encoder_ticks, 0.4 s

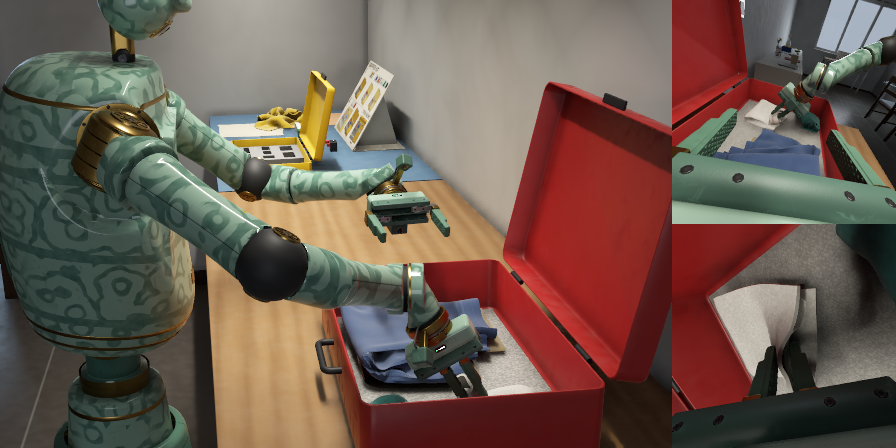R joints 69 49 -90 89 57 -64 -2, 581 -320 44, 51 -12 -85, -84 16 -52, 16. L joints 51 21 -46 76 132 -61 123, 553 -21 219, 9 -98 -17, -100 -10 0, 110. Torso joints 341. Base. Camera 191 -1532 731, 14 94 -30, 99 -15 -2
2833,2603,1020,3056,2692,1317,2024,16,2627,2283,1519,2907,3547,1356,3450,110,341,0,0,2048

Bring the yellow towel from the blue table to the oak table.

2834,2606,1022,3058,2692,1322,2022,24,2627,2283,1519,2908,3546,1356,3449,110,341,0,0,2048
